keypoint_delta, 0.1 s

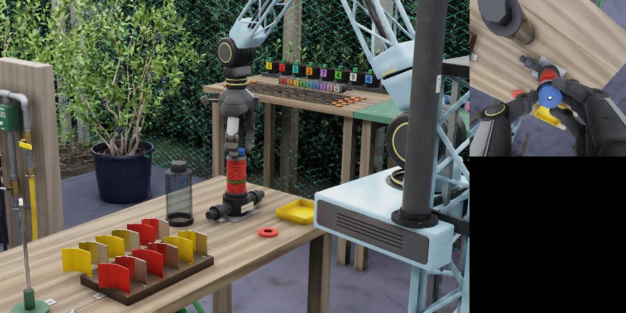R 7 543 1922, 1 100 0, 20 0 98, 39, tips 0 -28 175, 30 16 175, 0 34 179, -30 15 175. Camera 745, 0 28 96, 100 0 0

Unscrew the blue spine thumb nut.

R501500502519500514476500486t500523492i500499500m500474493r500499500
